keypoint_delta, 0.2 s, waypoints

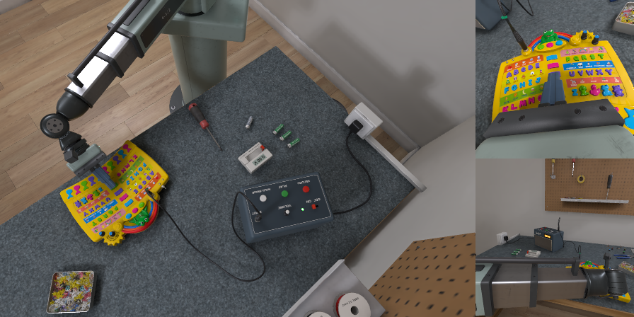R -347 849 238, 58 57 -59, -72 0 -70, 0. Camera 900, 4 93 36, 100 -5 0

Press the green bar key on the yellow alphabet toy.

R490438510528502530470502474
